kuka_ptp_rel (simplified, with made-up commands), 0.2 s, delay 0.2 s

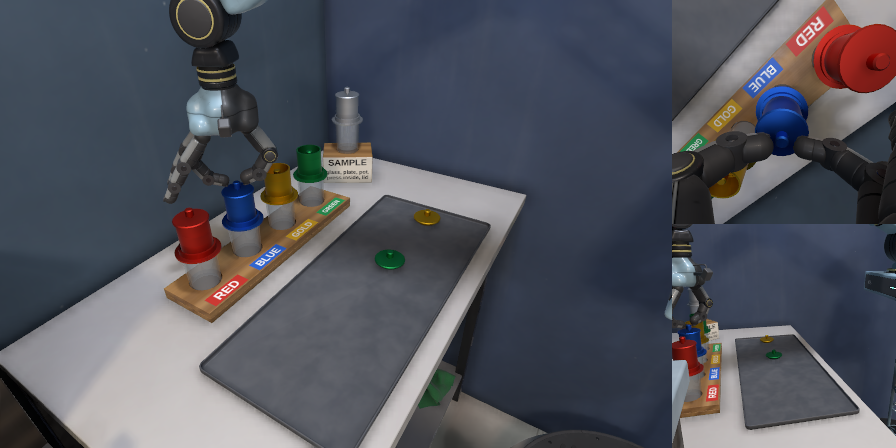R joints -11 50 18 76 -17 55 -21, 813 294 174, 1 0 -100, 61 80 1, 19, tips 0 -23 158, 30 110 168, 0 19 160, -30 111 167. Torso joints 609. Camera 217 680 530, 56 -62 -55, -75 -66 -2

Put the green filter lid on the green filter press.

PTP_REL {A1 0.17, A2 -1.19, A3 0.21, A4 0.27, A5 0.28, A6 0.89, A7 -0.13}
GRIP(19.6)
SET_index({index_x 0.0, index_y 1.9, index_z -1.7})
SET_ring({ring_x 0.0, ring_y 1.8, ring_z -1.5})
